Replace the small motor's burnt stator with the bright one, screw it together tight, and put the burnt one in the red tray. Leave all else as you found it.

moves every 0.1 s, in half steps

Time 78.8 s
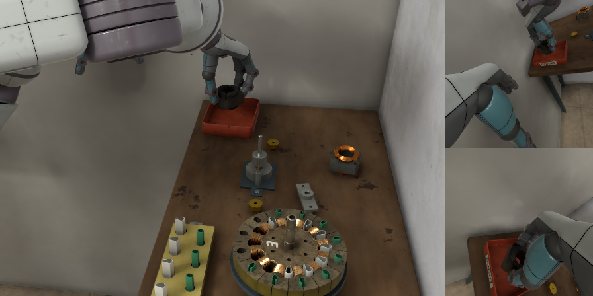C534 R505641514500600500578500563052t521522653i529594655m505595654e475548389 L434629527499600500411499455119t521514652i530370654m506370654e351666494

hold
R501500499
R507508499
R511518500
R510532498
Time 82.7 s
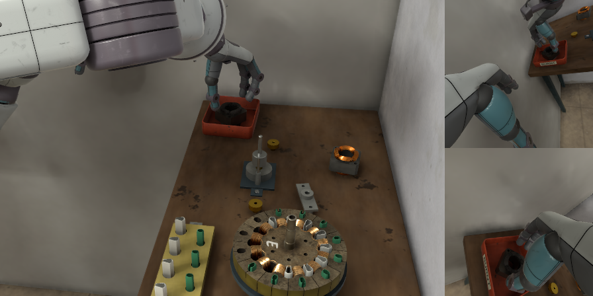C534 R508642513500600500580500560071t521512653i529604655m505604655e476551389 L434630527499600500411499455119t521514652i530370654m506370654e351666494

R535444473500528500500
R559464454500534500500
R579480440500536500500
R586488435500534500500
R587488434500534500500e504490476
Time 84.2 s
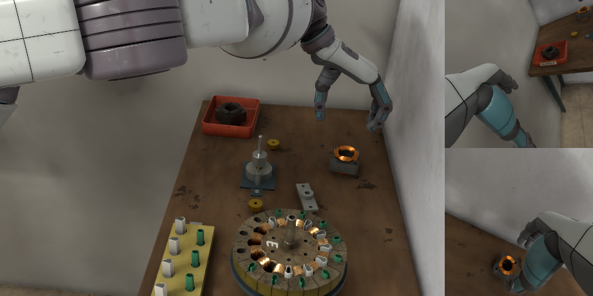C534 R566631467499600500596501473079t521509653i529608655m505608655e477550380 L434629527499600500411499455119t521514652i530370654m506370654e351666494

R522524483499516499500
R506522497499508499500
hold
hold
hold
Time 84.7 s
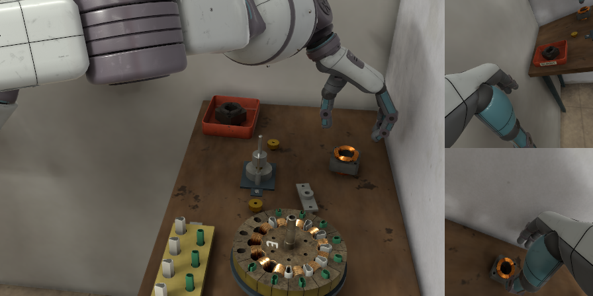C534 R568634466500600500595500468079t521509653i529608655m505608655e477553383 L434629527499600500411499455119t521514652i530370654m506370654e351666494

R499502501t500501500i500501500
R499510501t500502500i500498500m500498500
R497522503t501506500
R497538503t500501500i500501500
R497548506i500501500
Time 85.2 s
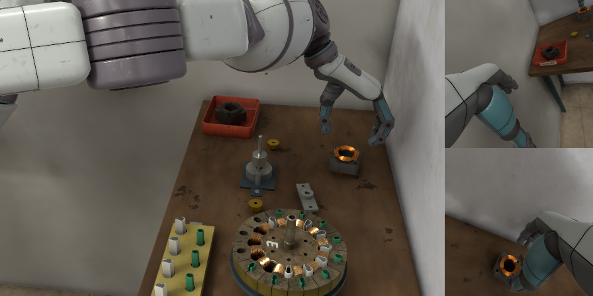C534 R568638467500600500595500468074t521512653i529607655m505606655e477555384 L434629527499600500411499455119t521514652i530370654m506370654e351666494

R499550504t500498500i500499500
R500544503
R500540500
R499540499
R500534500
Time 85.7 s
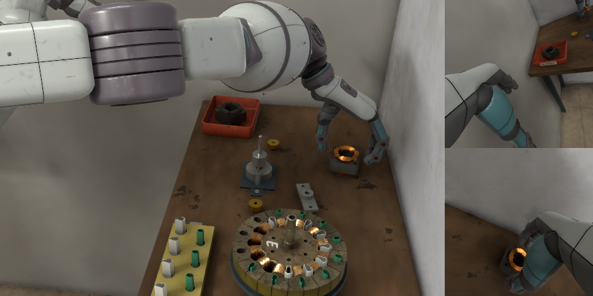C534 R567650467500600500595500468075t521511653i529606655m505606655e477562386 L434629527499600500411499455119t521514652i530370654m506370654e351666494

R500528500
R499514501
hold
hold
Rt500501500m500498500
Rt500504500i500497500m500495500
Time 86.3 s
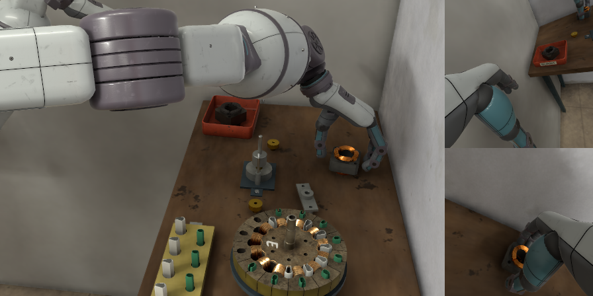C534 R567654467500600500595500468075t521511653i529606655m505606655e476564387 L434629527499600500411499455119t521514652i530370654m506370654e351666494

Rm500495500
Rt500504500i500497500m500495500
Rt500504500i500496500m500495500
Rt500504500i500496500m500495500
Rt500504500i500496500m500494500
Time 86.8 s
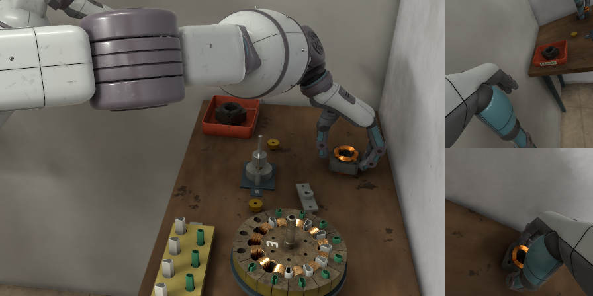C534 R567654467500600500595500468063t521516653i529600655m506598655e476564387 L434629527499600500411499455119t521514652i530370654m506370654e351666494

Rt500504500i500495500m500500499
Rt500504500i500495500m500502500
Rt500499500i500494500
Rt500499500i500499500m500499500
Rt501511499i500493499m500495499
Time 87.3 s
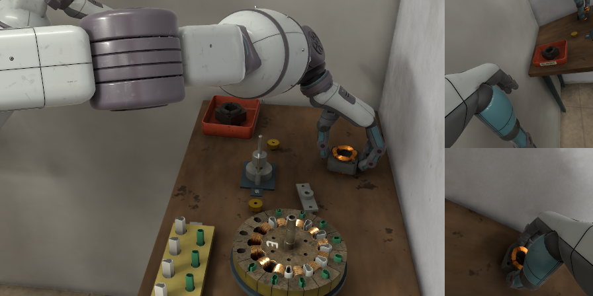C534 R567654467500600500595500468059t521518653i529595655m506598655e476564387 L434629527499600500411499455119t521514652i530370654m506370654e351666494

Rt502524496i500487497m500492498
Rt502531494i500481496m500490498
hold
Rt502530493i500479496m501489498
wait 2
R500488500
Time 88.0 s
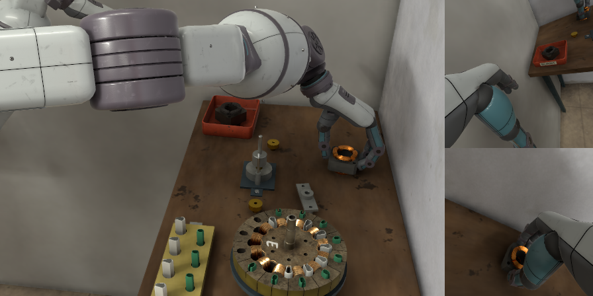C534 R567654468500600500595500468053t522522653i530594655m506595654e476564387 L434629527499600500411499455119t521514652i530370654m506370654e351666494

R500474500e500478494
R500454500501502499500e503466497
R497436500500508500500
R486418497500516500500
R473406496500522500500
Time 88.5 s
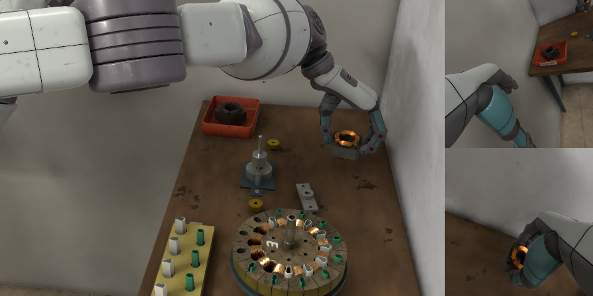C534 R566642467500600500593500463053t522522653i530594655m506595654e477556386 L434630527499600500411499455119t521514652i530370654m506370654e351666494

R452410492500526500500
R433420488499528501500
R418438487499528501500
R407452487499526501500
R399466486499524501500
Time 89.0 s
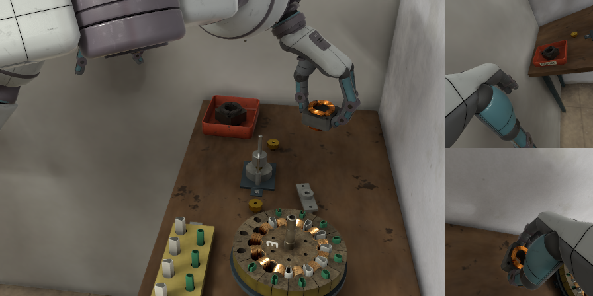C534 R549624465501600500582499442053t522522653i530594655m506595654e477542380 L434630527499600499411499455119t521514652i530370654m506370654e351666493

R399470483499524501500
R397476483499526504500
R401486484499526504500
R422512488497526503500
R448540494499524501500e502518516
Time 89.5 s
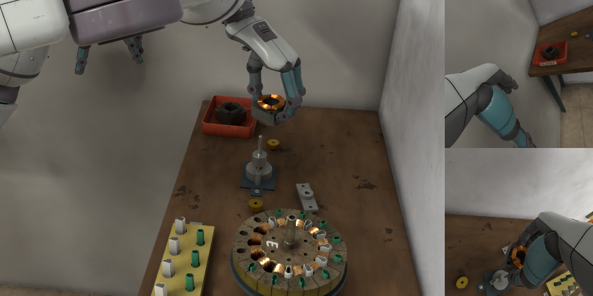C534 R526619461501600501569500427053t521522653i530594655m506595654e477537375 L434629527499600500411499455119t521514652i530370654m506370654e351666493

R475554497500516503500e503526517
R492544500500508503500e502520510
R499530499
R497522497t503530494
R497512497
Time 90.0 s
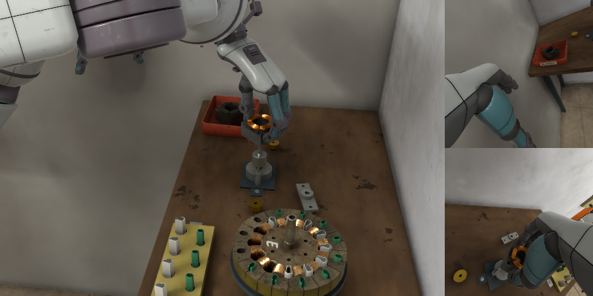C534 R521631461500600500561500421053t522522653i530594655m506595654e477542377 L434630527499600500411499455119t521514652i530370654m506370654e351666493

hold
R500498500
hold
R500498500
R500502500499500501500
R500506500
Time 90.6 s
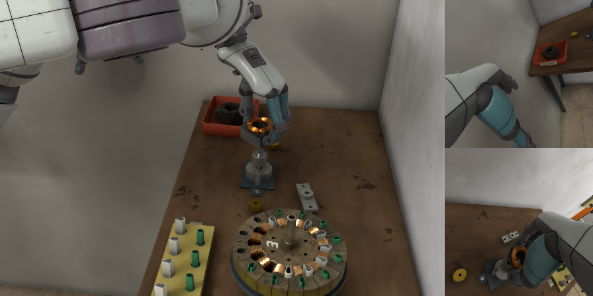C534 R521632460499600500561500421053t522521653i530594655m506595654e477543378 L434629527499600500411499455119t521514652i530370654m506370654e351666493

R501508499497500503500
R503508500
R500508500
R500508500
R500506500
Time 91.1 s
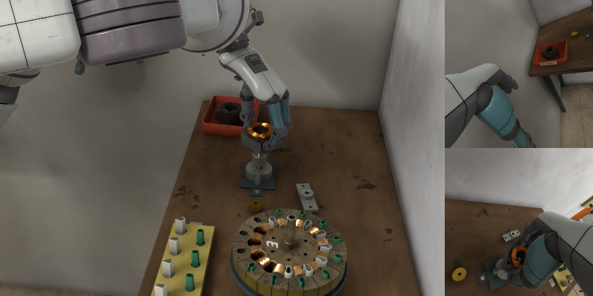C534 R522635460498600499561500421053t522521653i530594655m506595654e477545379 L434630527499600500411499455119t521514652i530370654m506370654e351666493

R500508500
R499508501
R499508501
R500508500
R500508500
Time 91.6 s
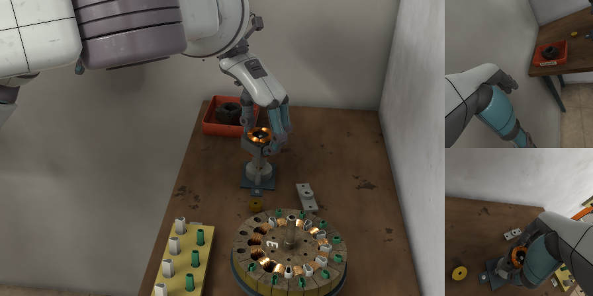C534 R522638460498600499561500421053t522521653i530594655m506595654e477546379 L434630527499600500411499455119t521514652i530370654m506370654e351666493

R500508500
R499508501
R499510501
R500510500
R500508500
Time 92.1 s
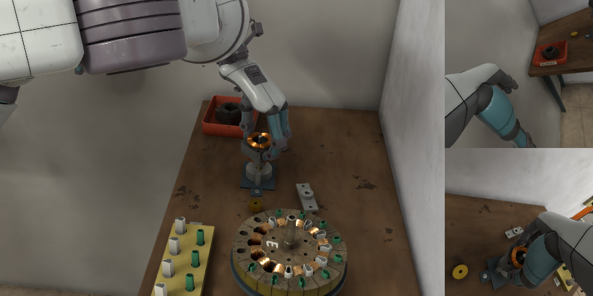C534 R522641460498600499561500421053t522521653i530594655m506595654e477548380 L434630527499600500411499455119t521514652i530370654m506370654e351666493

R500508500
R500508500
R500508500
R499508501
R499508501t504530493m500490497
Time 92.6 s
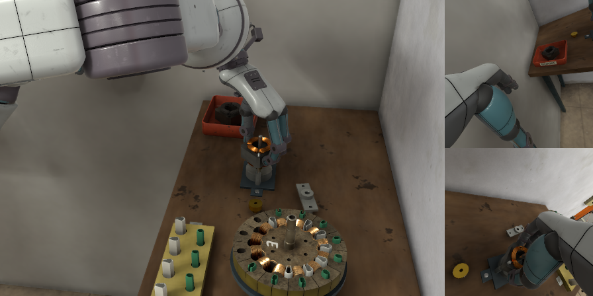C534 R522644460498600499561500421053t522521653i530594655m506595654e477549380 L434630527499600500411499455119t521514652i530370654m506370654e351666493

R500508500
R500510500
R500510500
R499510501
R499508501
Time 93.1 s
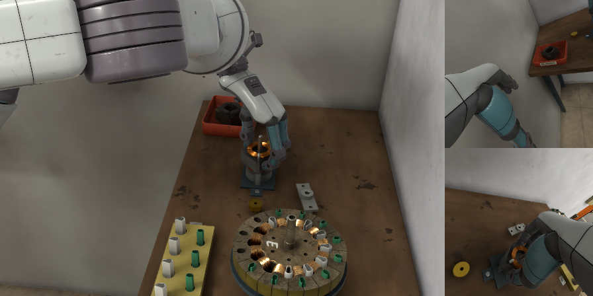C534 R522647460498600499561500421053t523522653i530594655m506595654e478551380 L434630527499600500411499455119t521514652i530370654m506370654e351666493

R499506501
R500502500
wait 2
R500502500t501515498i500489499m500495499
Rt499500500i500499500m500499500
Rt500499500i500501500m500501500
hold
Rt501500500i500501500m500501500
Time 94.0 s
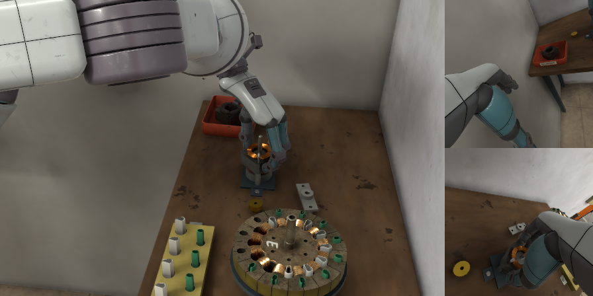C534 R522648460498600499561500421057t523519654i530596655m506596654e478552380 L434630527499600500411499455119t521514652i530370654m506370654e351666493

Rt500499500i500501500m500501500
Rt500495500i500505500m500505500
Rt499491500i500509500m500509500
Ri500507500
Rt499496500m500504500
hold
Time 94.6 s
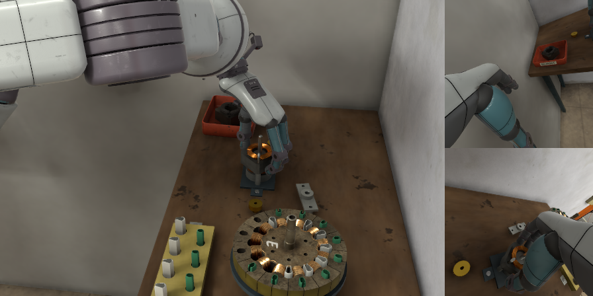C534 R522648460498600499561500421074t522511654i530605655m506605654e478552381 L434630527499600500411499455119t521514652i530370654m506370654e351666493

Rm500499500
R500494500
R499482501
R499462501t500501500
R499440501
R499424501
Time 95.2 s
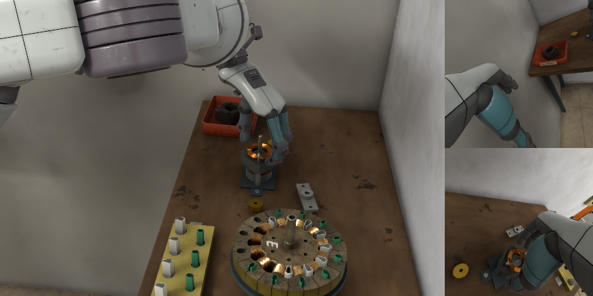C534 R522643460499600499561500421073t522511654i530605655m506604654e477548379 L434630527499600500411499455119t521514652i530370654m506370654e351666493

R499418501
R499432501
R500452500e496468501
R500476500
R500488500
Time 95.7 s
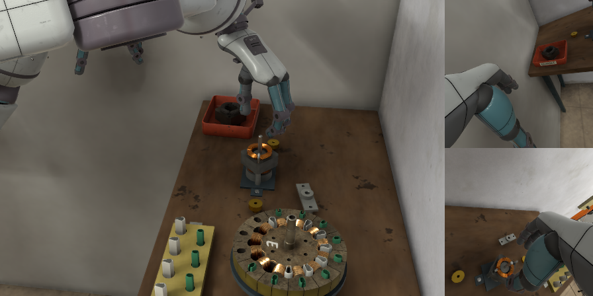C534 R521626461499600499561500421073t522512654i530605655m506604654e477539378 L434630527499600500411499455119t521514652i530370654m506370654e351666494

R500498500
hold
hold
Rt500499500i500501500m500499500
Rt500494501i498507501m500487497
Rt500485500i495516500m501461475
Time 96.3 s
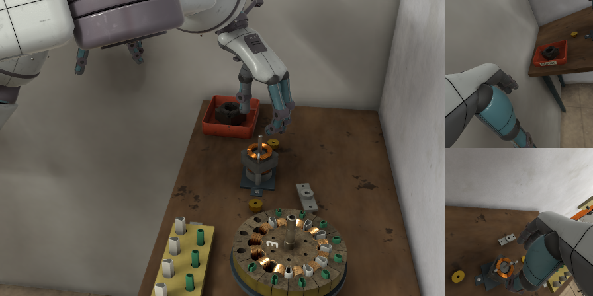C534 R521625461498600499561500421075t522508654i529609656m506597653e476539378 L434629527499600500411499455119t521514652i530370654m506370654e352666494

Rt500479499i493518499m502454452
Rt500481498i494517497m502466446
Rm502487468
hold
Rm500500494
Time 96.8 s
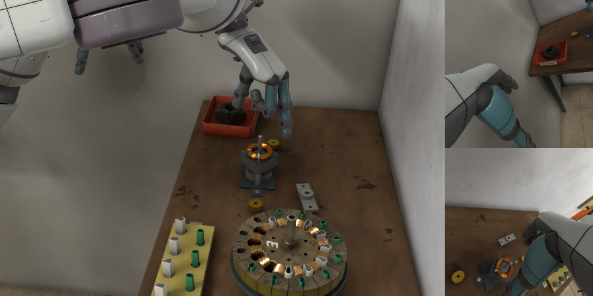C534 R521625461498600499561500421084t522487652i522629653m509554598e476539378 L434629527499600500411499455119t521514652i530370654m506370654e352666494

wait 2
Rm500500499
hold
R500498500500498500500t500506502i499492502
R501490499500494500500t500510502i499489502
R503480497500488500500t500512501i500487501
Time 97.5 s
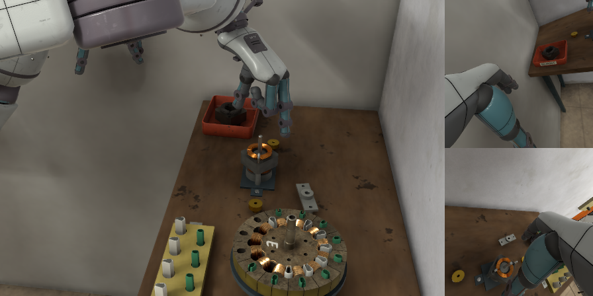C534 R521625461498600499563500422077t522491653i521622655m508554593e476539377 L434630527499600500411499455119t521514652i530370654m506370654e352666494

R508472491500478500500t500512500i500488500
R515472484500468500500t500509499i500489499
R525484474500464500500t500509500i500490500
R534498466500464500500t500509500i500490500
R539510460503464500500t500511500i500489500
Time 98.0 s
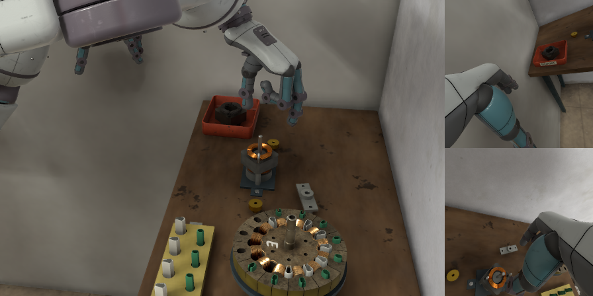C534 R526620456499600498581500441052t522507653i522605654m508554593e477534366 L434629527500600499411499455119t521514652i530370654m506370654e352666494

R543518459503464500500t500510500i500489500
R543520456503464500500t499510500i500489500
R542522457501464499500t500510500i501490500
R539524460501462499500t500510500i500496500
R535530464503462500500t500509500i500496500
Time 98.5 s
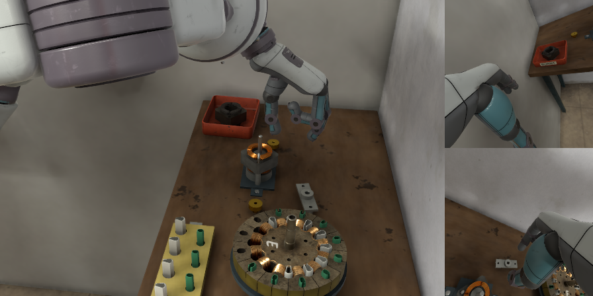C534 R537625445500600498596500471029t522523653i522590654m508554593e478537349 L434629527500600500411499455119t521514652i530370654m506370654e352666494

R529536470503464500500t500504499i500493499m500500499
R524542476503464500500t500499500i500499500m501500500
R517548483503464500500t500501500i500499500m500500501e498518462
R511550489503466500500t500505500i500497500m500501500e498520467
R506544494503474500500t501516497i502486497m500500497
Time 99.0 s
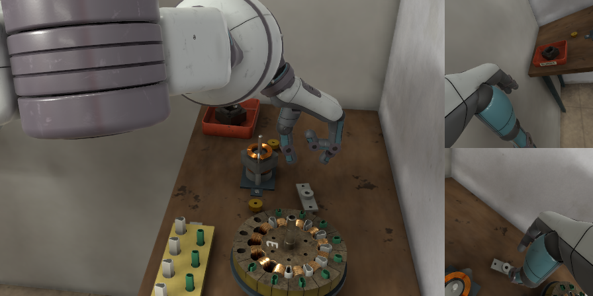C534 R543636440500600499600500502022t521528653i522587654m509554593e477542337 L434629527500600500411499455119t521514652i530370654m506370654e351666493

R503532497501484499500t500501500i500501500m499500500
R501518499500492500500m500500501
Rm500500502
hold
hold
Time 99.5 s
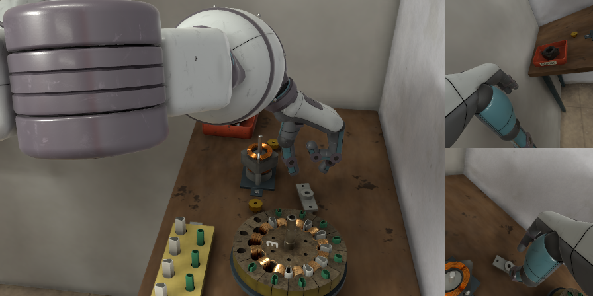C534 R543640439500600499599500510021t521529653i523587654m509555593e477544336 L434630527499600500411499455119t521514652i530370654m506370654e351666493

R500512500t500502500
R501524499500502500500t500501500i500499500
R503538497
R503542497501502499500
R501542499
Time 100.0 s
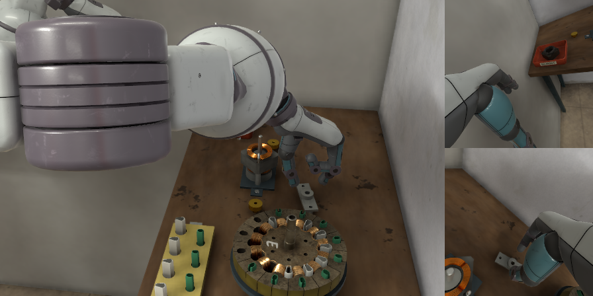C534 R543648439500600500600500509020t521530653i523586654m509554593e478548337 L434630527499600500411499455119t521514652i530370654m506370654e351666493

R500536500
R500528500500500500500
R499524499
R500514500
hold
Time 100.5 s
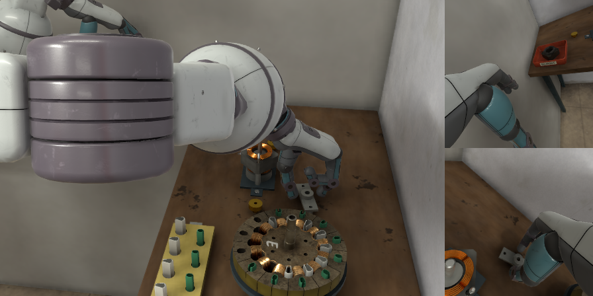C534 R544654439500600500600500509020t521530653i523586654m509554593e479552338 L434630527499600500411499455119t521514652i530370654m506370654e351666493

hold
Rt500501500
Rt500505500i500497500
R500500500
Rt500504500i500497500
Rt500504500i500497500
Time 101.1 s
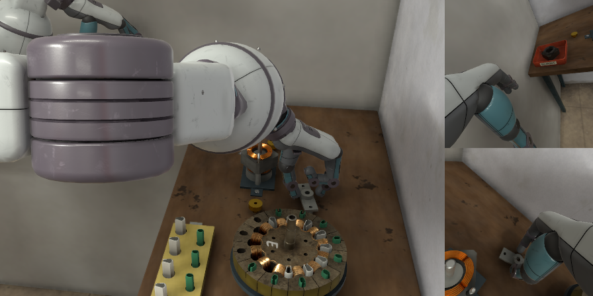C534 R544654439500600500600500509014t522535653i523584654m509554593e479552338 L434630527499600500411499455119t521514652i530370654m506370654e351666493

Rt500504500i500497500
Rt500504500i501497500
Rt500504500i501497500
Rt499504500i500497500
Rt499500500i499500500
Rt500503499i500497499m500500499
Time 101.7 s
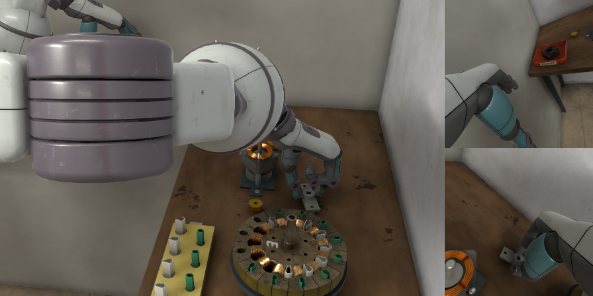C534 R544654439500600500600500509008t521539654i523581655m509554593e479552338 L434629527499600500411499455119t521514652i530370654m506370654e351666493

Rt501507498i501493498m500499496
Rt501510497i501491498
Rm500500496
Rt501510497i501491498m500500496
Ri501490498m500500496
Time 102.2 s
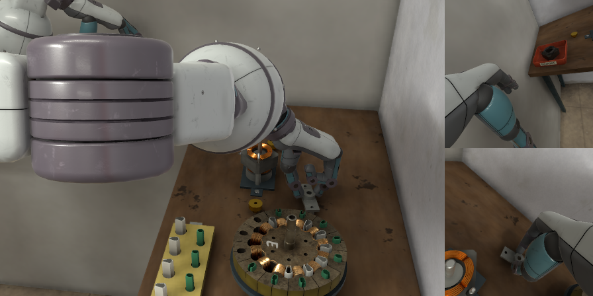C534 R544654439500600500600500509005t521541653i523580654m509554587e479552338 L434629527499600500411499455119t521514652i530370654m506370654e351666493

Rm500500496
R500498500m500500496
R500488500m500500496
R500476500m500500496
R500454500500502500500
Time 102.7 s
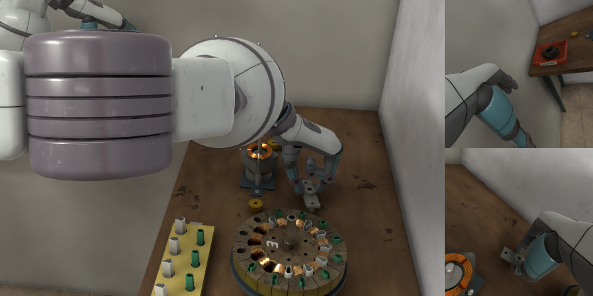C534 R544650439500600500600500509005t521541653i523579655m509554581e478551337 L434630527499600500411499455119t521514652i530370654m506370654e351666493

R499436501500504500500i502490497m500501498e496462496
R494416506500508500500
R487404513500510500500
R473404527500512500500
R461414540499512501500
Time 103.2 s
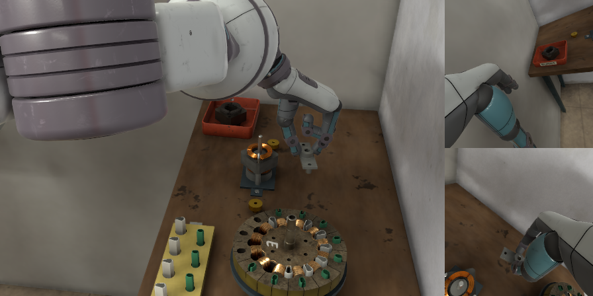C534 R540628442501600501600499501006t521541653i524579654m509555580e477540336 L434629527499600500411499455119t521514652i530370654m506370654e352666494

R447432554499512501500e496458541
R437450564499512501500e499462558
R431476570499512501500
R431500567499512501500
R451532547500510500500
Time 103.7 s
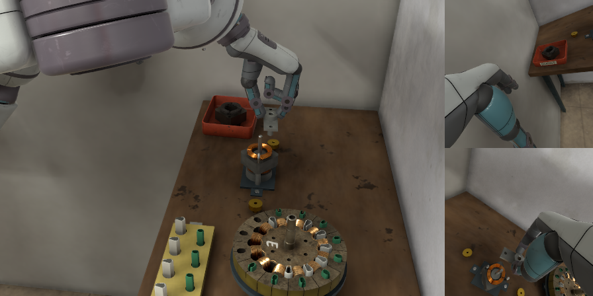C534 R523621458500600500600500490006t521541653i524579654m509555580e477533350 L434630527499600500411499455119t521514652i530370654m506370654e351666494

R475550526500508500500
R493550507t502510497m500501499
R499532501t502506499i500494499
R500516500500500500500t502503499i500497499
Rm500500501
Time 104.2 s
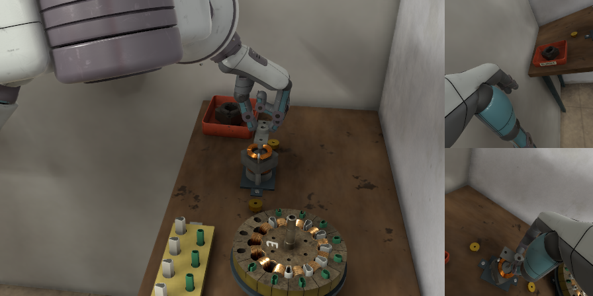C534 R522630460500600500599500487007t522540653i523580655m509556579e478538355 L434629527499600500411499455119t521514652i530370654m506370654e351666494

Rm500499502
Rt500504499
hold
R496502499499494496500t500505499i500495499
R493506499499490493500
R493508499500490494500
